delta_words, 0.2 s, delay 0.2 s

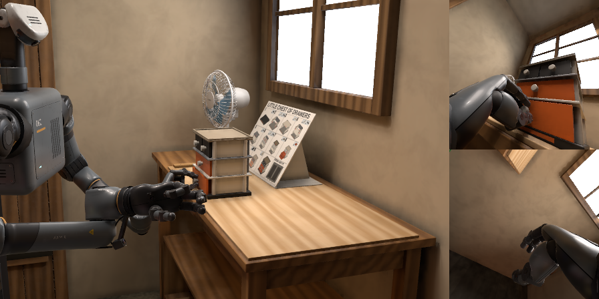R -75 323 917, 52 -12 -84, 83 -15 54, 50, tips 17 14 124, 27 80 125, 6 80 125, -13 40 67. L -102 461 1625, 95 2 32, 20 75 -63, 13, tips 17 -30 124, 24 -57 126, 6 -61 125, -13 -40 66. Base. Camera 1262, 0 21 98, 100 -1 0

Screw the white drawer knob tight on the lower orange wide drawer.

R right 0 open 1t500500500i500500500m500500500r500500500 L right 1 down 1 tipaway 3 tipleft 1 close 13t501489497i500503498m500504498r500500496 B500500500
